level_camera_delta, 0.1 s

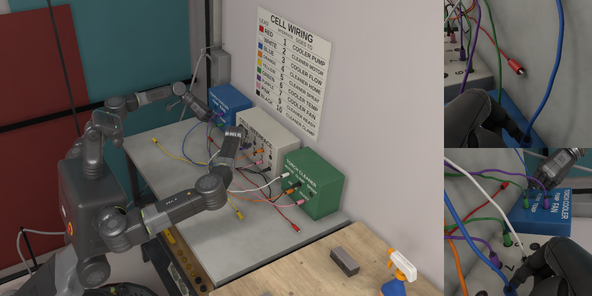R 105 1099 1544, 61 71 34, -49 1 87, 2, tips 14 34 124, 18 58 126, 6 45 63, -10 43 55, -22 42 50. L -69 1159 1848, 53 68 51, -48 -26 84, 3, tips 18 -33 124, 16 -56 126, 7 -45 63, -10 -43 56, -22 -42 51. Base. Camera 1215, 0 59 81, 100 0 0

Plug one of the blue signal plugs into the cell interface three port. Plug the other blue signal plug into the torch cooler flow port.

R501501500500500500498t504515495i500485494m500500501r500500500l500500500 L501500500500500500497t502470487i506529485m500501500r500501500l500500500 B500500500
